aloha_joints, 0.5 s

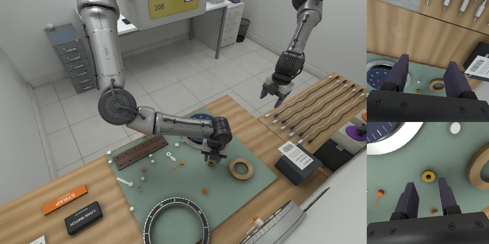R joints 48 21 -83 79 53 -75 -73, 482 -82 68, 0 0 -100, 72 69 -1, 36. L joints 73 49 -105 108 69 -68 -21, 449 245 190, 0 0 -100, 100 9 0, 60. Torso joints 568. Base. Camera 736 -409 756, -52 37 -77, 56 83 2
[1.266, 0.859, -1.829, 1.877, 1.212, -1.183, -0.367, 0.64, 0.836, 0.364, -1.453, 1.376, 0.921, -1.304, -1.274, 0.38, 0.568, 0.000, 0.000, 0.000]

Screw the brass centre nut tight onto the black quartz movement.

[1.269, 0.863, -1.828, 1.874, 1.215, -1.185, -0.376, 0.64, 0.829, 0.350, -1.456, 1.338, 0.918, -1.284, -1.299, 0.38, 0.568, 0.000, 0.000, 0.000]
